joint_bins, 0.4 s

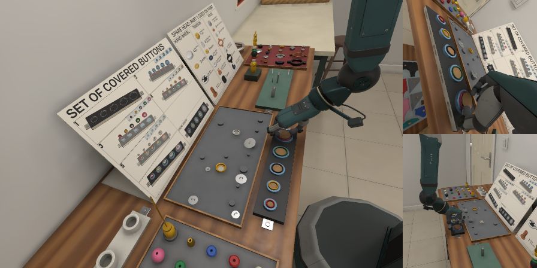R joints -26 50 139 -51 -25, 411 173 21, 22 -18 -96, 69 72 3, 17, tips 16 24 107, 17 68 108, 7 44 66. Torso joints 725. Camera 253 643 474, 55 -49 -68, -74 -67 -12

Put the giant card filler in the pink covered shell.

128 128 128 128 128 63 127 123 128 126 134 129 128 128 128 128
